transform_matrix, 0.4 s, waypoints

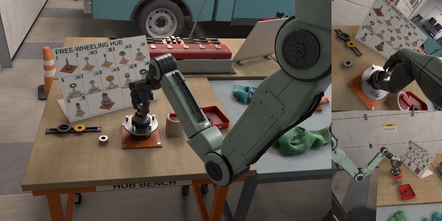R 628 -61 130, 0 0 -100, 95 -32 0, 40, tips 19 26 148, 31 86 150, 8 86 150, -13 48 78. Camera -103 557 774, 58 -59 -56, -68 -73 7
matrix: 0.317 0.948 0.000 0.628 0.948 -0.317 -0.005 -0.061 -0.005 0.001 -1.000 0.130; gripper: 0.040; thumb: 0.019 0.026 0.148; index: 0.031 0.086 0.150; middle: 0.008 0.086 0.150; ring: -0.013 0.048 0.078

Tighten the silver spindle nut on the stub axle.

matrix: -0.202 0.979 -0.002 0.627 0.979 0.202 -0.001 -0.062 -0.001 -0.003 -1.000 0.129; thumb: 0.019 0.027 0.148; index: 0.030 0.085 0.150; ring: -0.013 0.048 0.080
